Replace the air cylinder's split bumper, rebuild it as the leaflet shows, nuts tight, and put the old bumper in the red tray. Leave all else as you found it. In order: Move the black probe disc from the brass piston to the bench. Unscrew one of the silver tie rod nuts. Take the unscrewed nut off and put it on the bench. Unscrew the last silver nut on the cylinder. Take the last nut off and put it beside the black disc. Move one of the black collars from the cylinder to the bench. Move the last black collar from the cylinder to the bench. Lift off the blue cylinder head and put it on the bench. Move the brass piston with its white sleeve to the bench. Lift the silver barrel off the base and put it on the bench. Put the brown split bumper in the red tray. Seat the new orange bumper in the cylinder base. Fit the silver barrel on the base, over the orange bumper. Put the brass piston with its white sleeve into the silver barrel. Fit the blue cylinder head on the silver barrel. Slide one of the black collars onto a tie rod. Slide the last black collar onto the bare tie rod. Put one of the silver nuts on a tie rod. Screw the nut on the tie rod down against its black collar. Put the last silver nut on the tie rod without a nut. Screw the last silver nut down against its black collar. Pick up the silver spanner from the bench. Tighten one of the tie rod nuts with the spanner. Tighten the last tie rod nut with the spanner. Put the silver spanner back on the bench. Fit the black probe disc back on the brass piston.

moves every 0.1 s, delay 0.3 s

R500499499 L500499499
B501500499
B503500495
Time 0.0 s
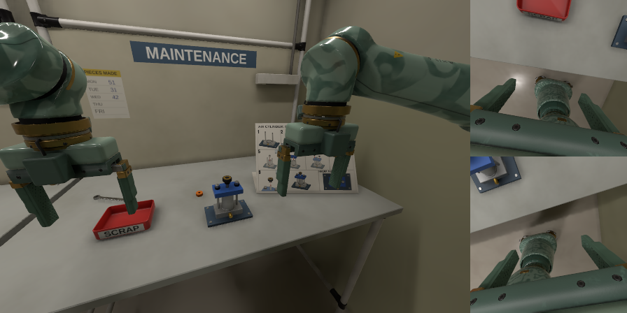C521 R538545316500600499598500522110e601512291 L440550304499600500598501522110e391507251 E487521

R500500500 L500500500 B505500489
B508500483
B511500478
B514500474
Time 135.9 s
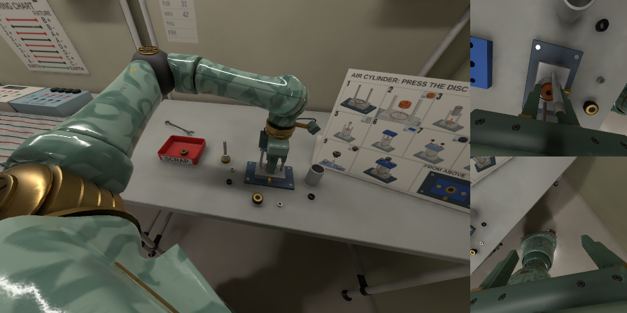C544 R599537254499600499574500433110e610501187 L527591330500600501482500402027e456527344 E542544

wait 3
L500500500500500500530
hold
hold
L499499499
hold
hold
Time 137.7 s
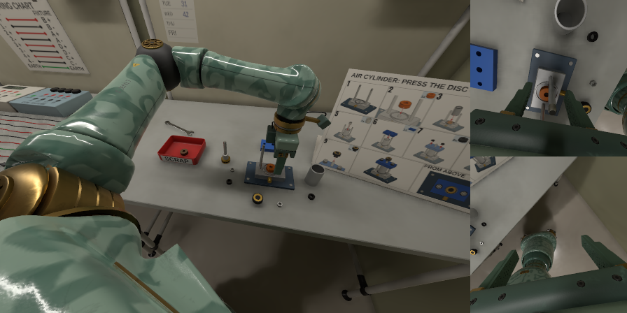C544 R599537254499600499574500433110e610501186 L535585329499600500482500402057e466523342 E542544

L536494493
L522496495500501499500
L509498498
L502499499
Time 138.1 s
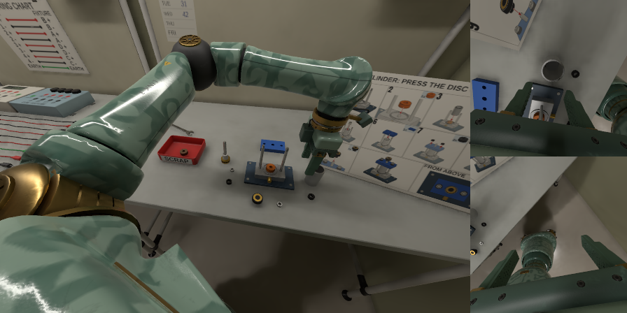C544 R598537254499600499574500433110e609501187 L555582325499600500482500402057e485522335 E542544

L500500500
hold
hold
L499504500
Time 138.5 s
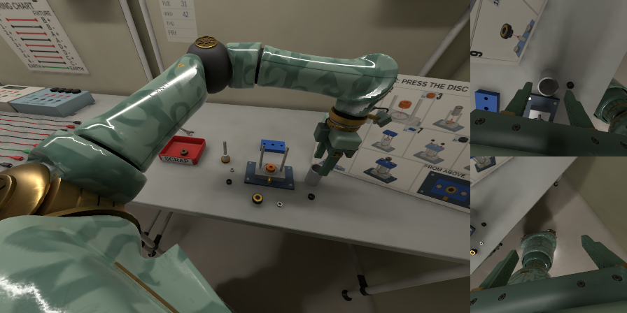C544 R599537254499600499574500433110e610501187 L559582324499600500481500402057e487522334 E542544

L499509500
L500516500
L500520500
L500518500
L500511500
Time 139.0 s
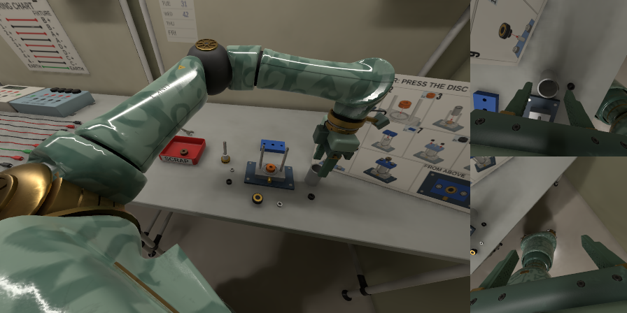C544 R599537254499600499574500433110e610501187 L559584324500600500481500402057e488524335 E542544

L499505500
hold
hold
L500500499500500500460
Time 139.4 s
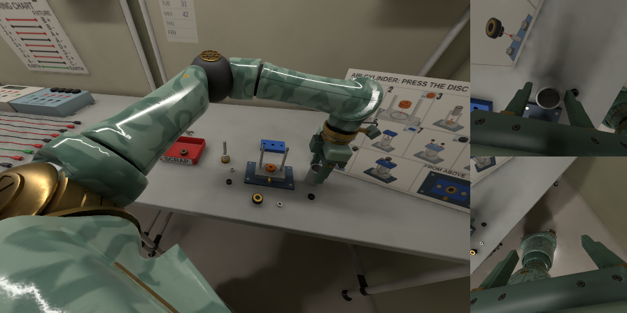C544 R599537254499600499574500433110e610501186 L559591324499600500481500402057e488528335 E542544

L500500499500500500460
L500499500500500500460
L499499500500499500490
L499499500500500500490
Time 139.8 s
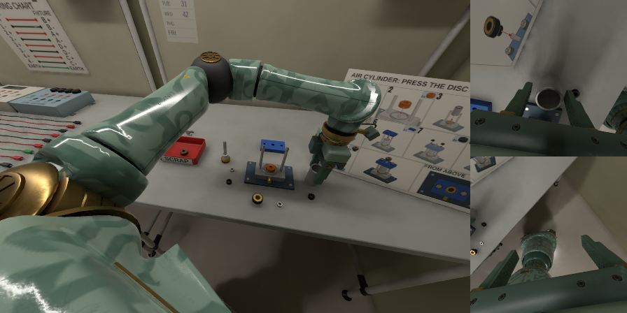C544 R599537254499600499574500433110e610501186 L559591324499600500481500402038e488528335 E542544

L500499499500500500490
L500499499
hold
hold
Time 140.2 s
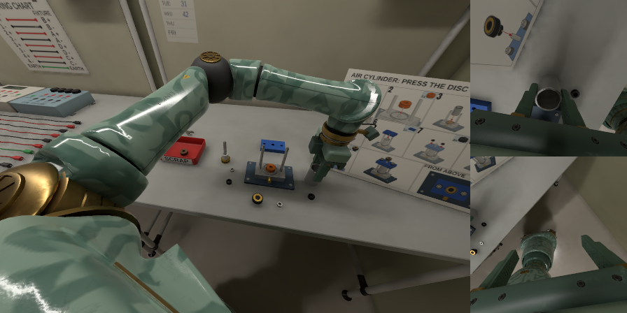C544 R599537254499600499574500433110e610501186 L559591324499600500481500402039e488528335 E542544

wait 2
L496492500
L492482501
L487467502
L481454503
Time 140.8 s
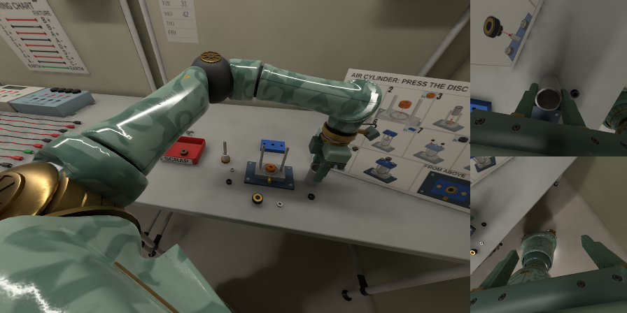C544 R598537254499600499574500433110e609501186 L559590324499600500482500402039e487527335 E542544

L478445503
L476442503
L477448503
L476456503
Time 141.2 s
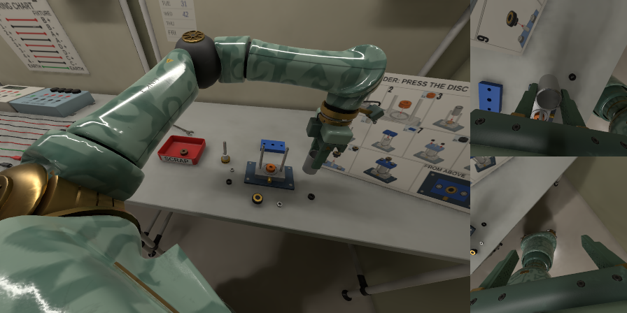C544 R599537254499600499574500433110e610501186 L552573326500600501482501402039e480517336 E542544

L471468505
L466480506
L464496506
L467509506
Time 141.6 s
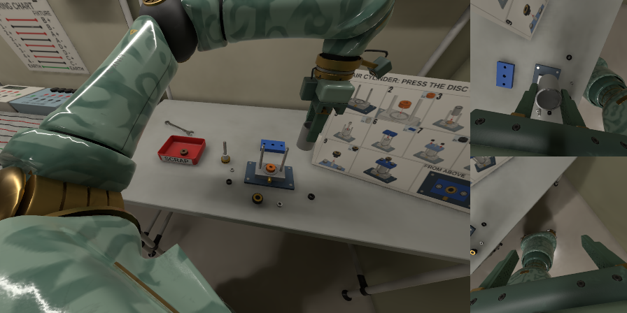C544 R599537254499600499574500433110e610501187 L541554328500600501482501402039e469506335 E542544

L477522504
L488533502
L496543501
L499547500
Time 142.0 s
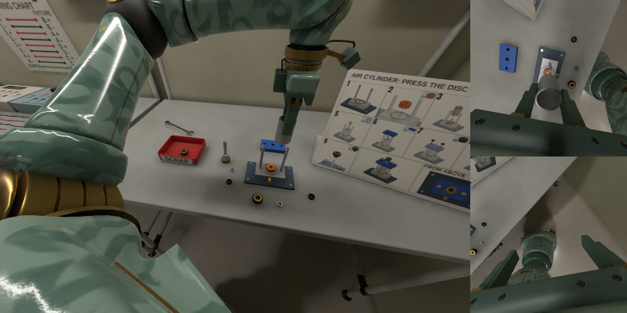C544 R599537254499600499574500433110e610501187 L528557330500600500482500402039e457509338 E542544

L499538499
L499524499
L499511500
hold
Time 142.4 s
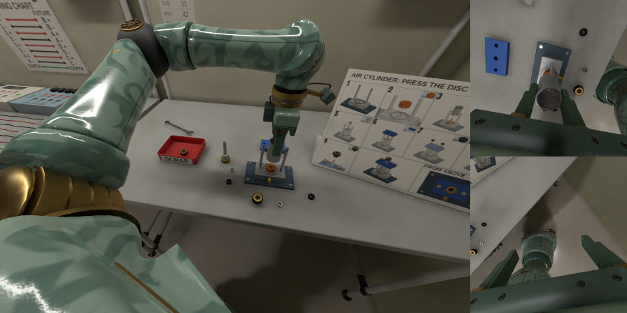C544 R599537254499600499574500433110e610501186 L527574330499600500482500402039e456517341 E542544

L500499500
hold
hold
hold
L499500499
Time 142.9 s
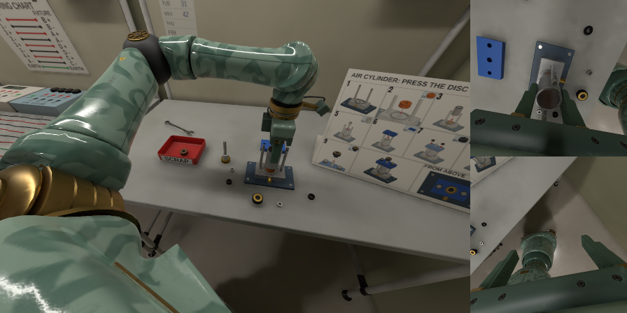C544 R599537254499600499574500433110e610501187 L527578330499600500482500402039e456521343 E542544

L499502499
L500503500
L500504500
L500504499
L499504499
L499504500
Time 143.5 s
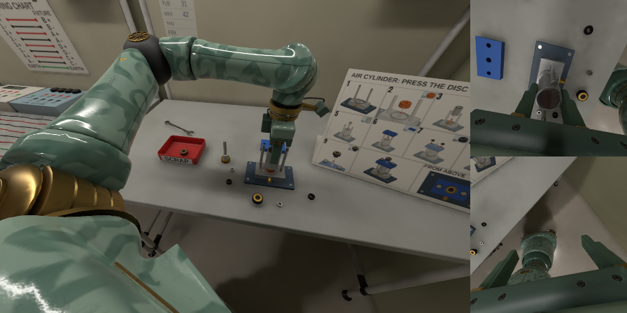C544 R599537254499600499574500433110e610501186 L527579330499600500482500402039e456521343 E542544

L500505500
L500505499
L500504499
L499503500
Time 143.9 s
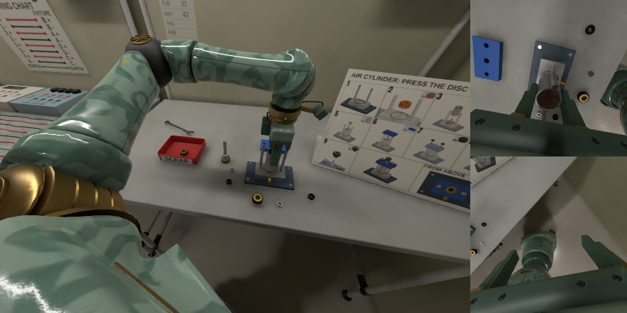C544 R599537254499600499574500433110e610501187 L527581330499600500482500402039e456523343 E542544

L499503500
L499503499
L500501499
hold
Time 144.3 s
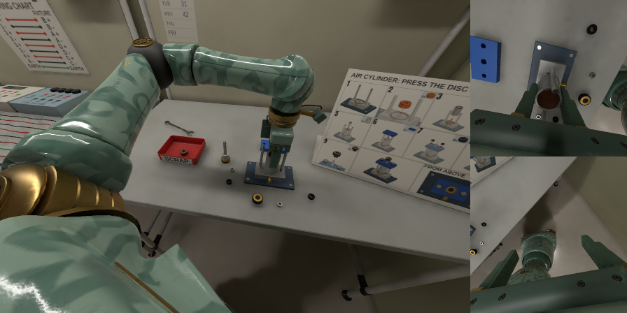C544 R599537254499600499574500433110e610501187 L527583330499600500482500402039e456524343 E542544

hold
hold
L500500500500500500512
hold
hold
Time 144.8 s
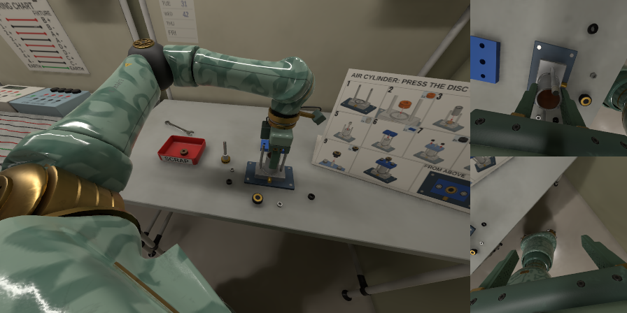C544 R599537254499600499574500433110e610501187 L527584330499600500482500402039e456524343 E542544

hold
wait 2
L499496499
L499489499
L499479500
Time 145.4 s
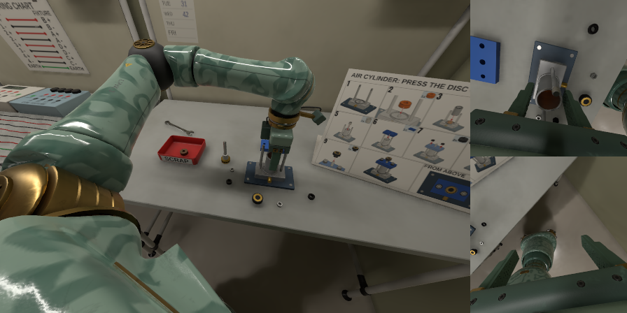C544 R599537254499600499574500433110e610501187 L527584330499600500482500402051e456524343 E542544

L499468500
L494464502
L485467506
L476478511
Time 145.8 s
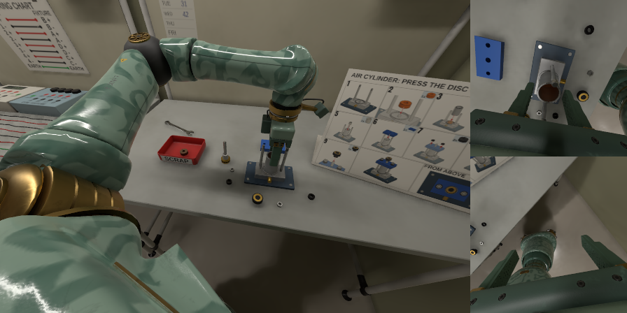C544 R599537254499600499574500433110e610501186 L527576330499600500482500402051e456519342 E542544

L469493514
L462505517
L455512520
L453515521
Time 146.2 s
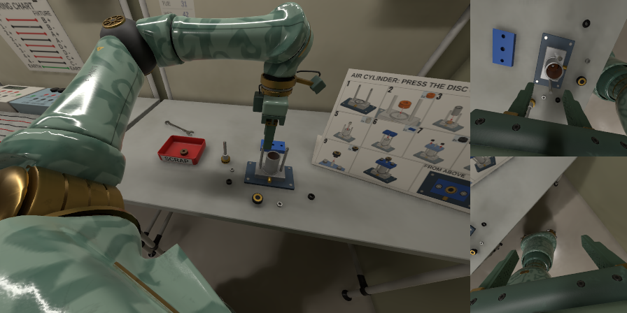C544 R599537254499600499574500433110e610501187 L518566335500600500482500402051e446516341 E542544

L454515521
L463512517
L475508511
L486504506
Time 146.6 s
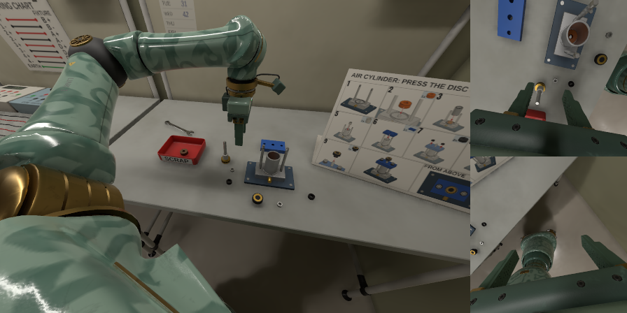C544 R599537254499600499574500433110e610501186 L499572343500600500482500402051e427524339 E542544

L494502502
hold
hold
hold
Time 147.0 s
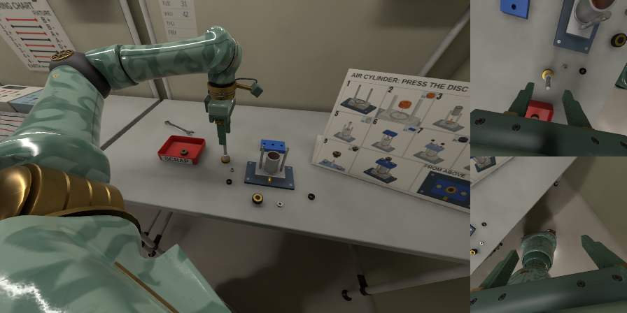C544 R599537254499600499574500433110e610501186 L492574347499600500482500402051e421528337 E542544

L500503500500500500477
L500509500
L499516500
L499520500
L499518500
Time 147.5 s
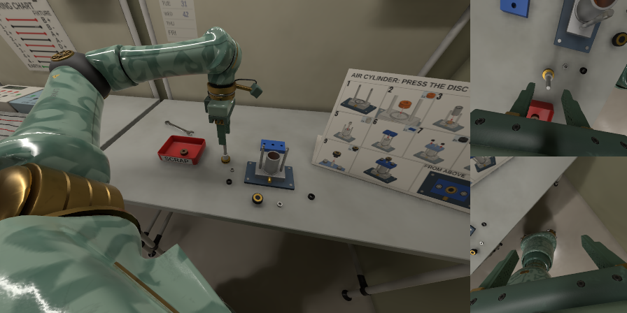C544 R599537254499600499574500433110e610501187 L492576347499600500482500402028e421528338 E542544

L499512499
L499506499
hold
hold
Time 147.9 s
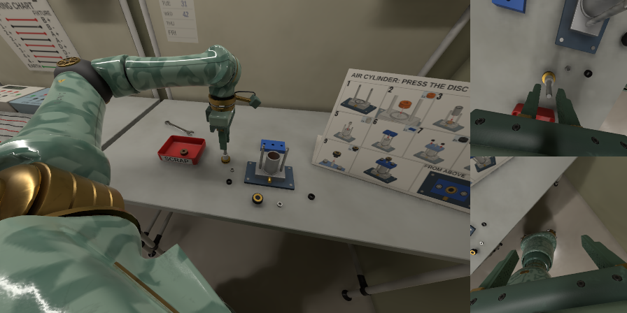C544 R599537254499600499574500433110e610501186 L492583347499600500482500402028e420531338 E542544

L500499500
L500499500500500500472
hold
hold
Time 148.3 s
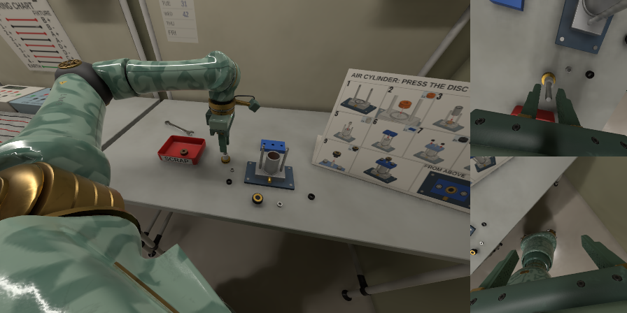C544 R599537254499600499574500433110e610501186 L492584347499600500482500402028e420532338 E542544

hold
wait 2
L503492498
L507483496
Re500500499 L514468493e514480502
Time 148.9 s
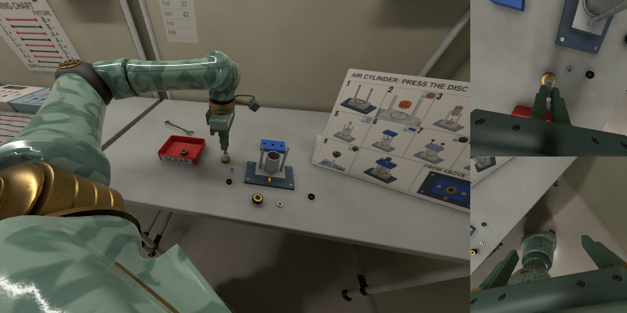C544 R599537254499600499574500433110e610501186 L492584347499600500482500402009e420532338 E542544

L520455490
L523447488
L524446488
L524449488
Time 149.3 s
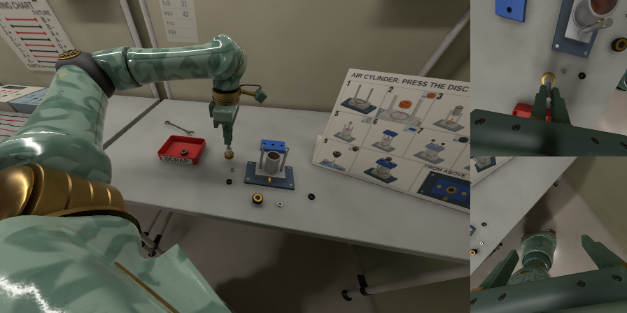C544 R598536254499600499574500433110e610501186 L497572344499600500482500402009e426524339 E542544

L526455487
L530467485
L535478483
L537492482
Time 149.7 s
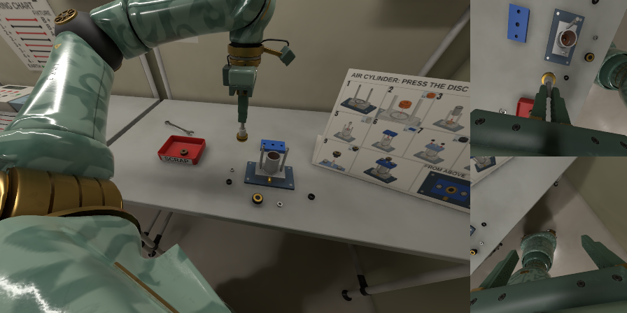C544 R598537254499600499574500433110e610501186 L508551339499600500482500402009e437510338 E542544

L534505483
L525520488
L516530493
L507529497
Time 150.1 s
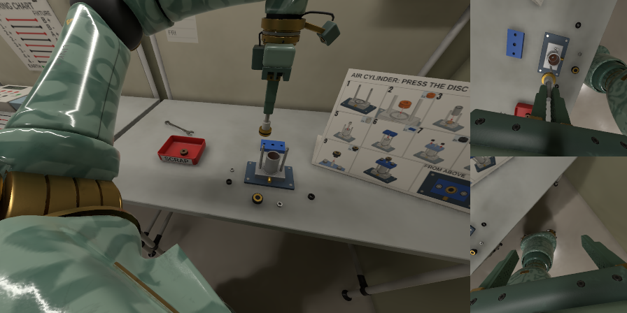C544 R598537254499600499574500433110e609501187 L523546332498600500482500402009e452504336 E542544

L501522499
L499511499
L499503500
L499500500
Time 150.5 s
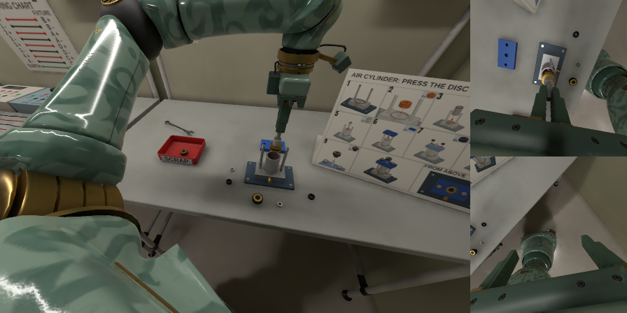C544 R598537254499600499574500433110e609501186 L527557330499600500482500402009e456508338 E542544

hold
hold
hold
L499500499
L500502499
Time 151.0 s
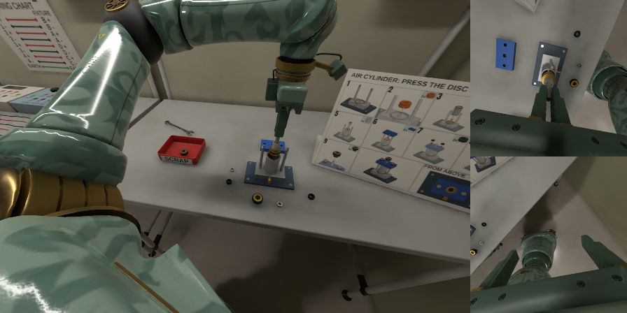C544 R598537254499600499574500433110e610501186 L527559330499600500482500402009e455510339 E542544

L500503500
L500504500
L499504500
L499505500
L499505499
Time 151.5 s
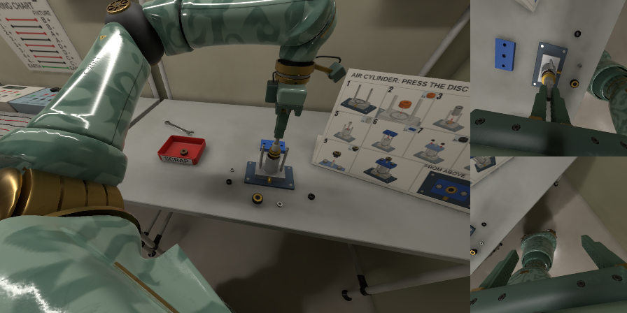C544 R598537254499600499574500433110e610501186 L527561330499600500482500402009e456511339 E542544

L500505499
L500504500
L500504500
L499505499
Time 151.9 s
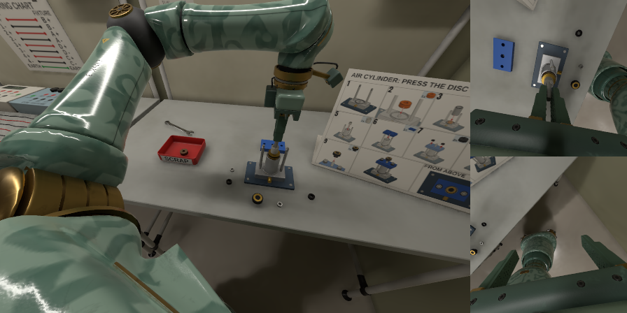C544 R598537254499600499574500433110e610501186 L527563330499600500482500402009e455512340 E542544

L499505499
L500504500
L500504500
L500505499
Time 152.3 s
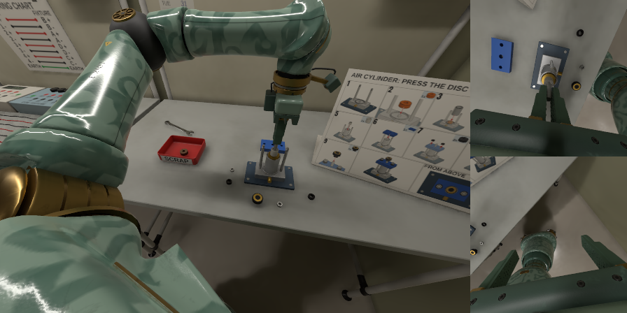C544 R598537254499600499574500433110e610501186 L527565330499600500482500402009e455514340 E542544

L499505499
L499505499
L499504500
L500504500
